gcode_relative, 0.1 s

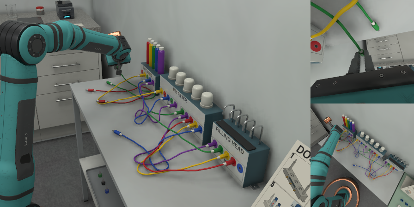R 570 638 98, 10 72 -69, -99 3 -11, 13. Camera 240 -906 710, 29 84 -46, 95 -32 2

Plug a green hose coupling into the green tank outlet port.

G91 G1 X1.7 Y-5.1 Z7.2 A0.1 B0.3 C-4.1 S0.0
